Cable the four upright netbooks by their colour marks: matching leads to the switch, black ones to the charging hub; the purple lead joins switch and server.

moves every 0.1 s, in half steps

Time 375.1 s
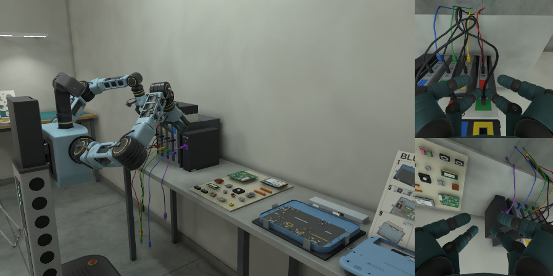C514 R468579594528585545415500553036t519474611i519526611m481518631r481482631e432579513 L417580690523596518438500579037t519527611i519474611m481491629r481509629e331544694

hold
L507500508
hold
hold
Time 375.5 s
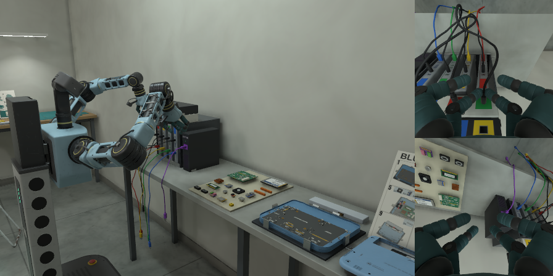C514 R468579594528585545415500553036t519474611i519526611m481518631r481482631e432579513 L418580690523596518439500579037t519527611i519474611m481491629r481509629e332544694

hold
hold
hold
hold
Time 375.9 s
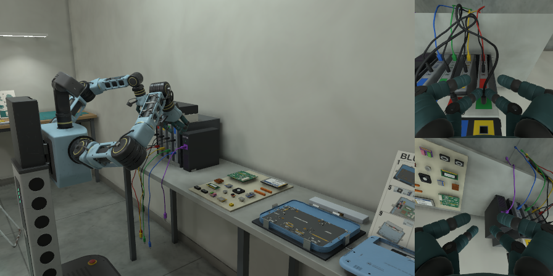C514 R468579594528585545415500553036t519474611i519526611m481518631r481482631e432579513 L418580690523596518439500579037t519527611i519474611m481491629r481509629e332544694

L508502509
L513504513
L516504516e512500493
L517504518
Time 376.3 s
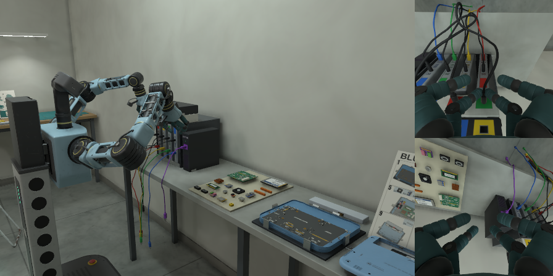C514 R468578593528585545415500553036t519474611i519526611m481518631r481482631e432579513 L419580690523596518439500579037t519527611i519474611m481491629r481509628e333544694

L515504517
L510504513
L500500504
L495496499
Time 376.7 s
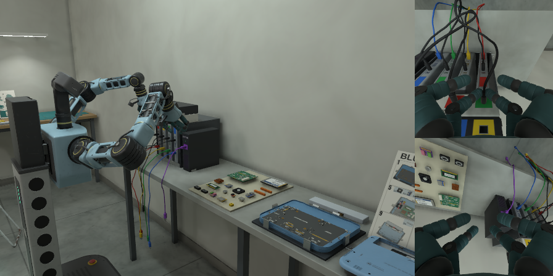C514 R468578594528585545415500553036t519474611i519526611m481518631r481482631e432579513 L420580691523596518439500579037t519527611i519474611m481491629r481509628e333544693

L493496497
hold
L495496499
hold
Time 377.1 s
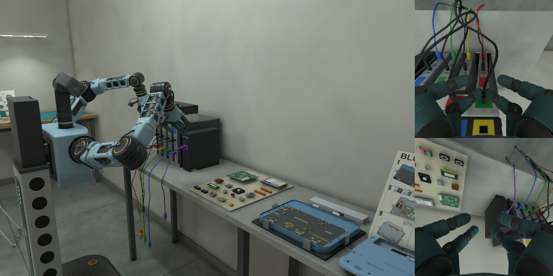C514 R469579594528585545415500553036t519474611i519526611m481518631r481482631e432579513 L419580691523596518438500579037t519527611i519474611m481491629r481509629e333544694

hold
hold
Lm500489499r500511499
Lm500491498r500509498
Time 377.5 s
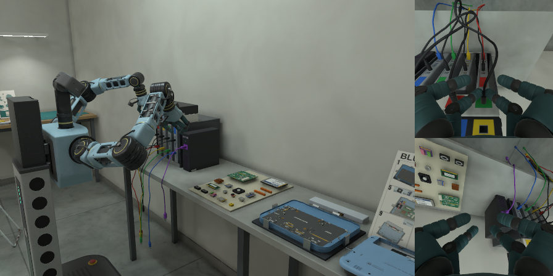C514 R469579594528585545415500553036t519474611i519526611m481518631r481482631e432579513 L419580691523596518438500579037t519527611i519474611m481490628r481510628e333544694

Lm500491498r500509498
Lm500492501r500508501
Lm500497503r500503503
Lm500500504r500500504
